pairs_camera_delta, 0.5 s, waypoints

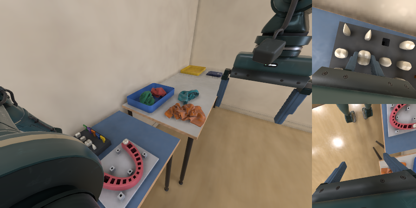R 219 11 276, 0 85 52, -82 -30 49, 110. L -550 281 665, -38 64 67, 54 -43 72, 36. Base. Camera 646, 0 -85 -52

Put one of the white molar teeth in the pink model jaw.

R: position x=+0 y=+0 z=+0 | L: position x=+15 y=-66 z=-37 rotation rx=+0.1 ry=-0.9 rz=-0.4 grip=-4 | base forward=+0 left=+0 turn_left=+0.0
